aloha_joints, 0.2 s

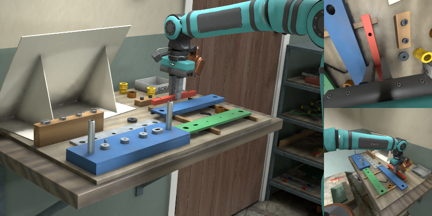R joints -18 8 96 0 76 83, 704 204 55, 0 0 -100, 91 41 0, 16. Base. Camera -734 896 493, 87 -39 -29, -39 -92 7
[-0.307, 0.140, 1.678, 0.001, 1.319, 1.457, 0.14, 0.000, 0.000, 0.000]

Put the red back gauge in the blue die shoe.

[-0.371, 0.101, 1.690, 0.001, 1.346, 1.520, 0.00, 0.000, 0.000, 0.000]
